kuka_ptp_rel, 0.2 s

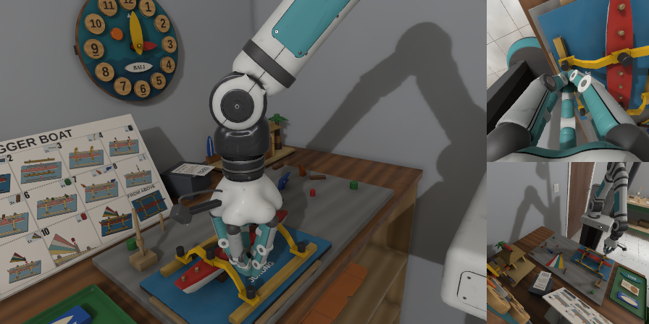R joints -39 17 120 0 42 110, 407 281 110, 0 0 -100, 31 -95 0, 2, tips 0 -9 149, 10 -3 150, 7 7 151, -4 7 151, -9 -3 151. Torso joints 660. Base. Camera 119 588 432, 64 -69 -35, -75 -66 -6

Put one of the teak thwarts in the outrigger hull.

PTP_REL {A1 0.68, A2 -0.37, A3 -0.50, A4 -0.01, A5 0.87, A6 -0.67}
GRIP(0.0)
SET_thumb({thumb_x 0.0, thumb_y 2.5, thumb_z -1.8})
SET_index({index_x -2.1, index_y 0.6, index_z -1.4})
SET_middle({middle_x -1.1, middle_y -1.9, middle_z -1.4})
SET_ring({ring_x 1.5, ring_y -3.1, ring_z -1.7})
SET_little({little_x 3.3, little_y 1.1, little_z -2.1})
